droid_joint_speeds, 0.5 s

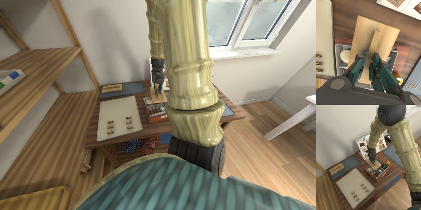R joints 155 15 -43 123 14 -29 -11, 456 -596 151, 0 1 -100, -72 -69 0, 16. Torso joints 582. Head -56 46. Camera 96 -67 652, 39 -58 -72, -83 -56 0

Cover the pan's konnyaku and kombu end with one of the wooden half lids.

[0.21, 0.09, -0.17, 0.26, -0.23, 0.19, -0.32, 0.93, 0.000, 0.00, 0.00]
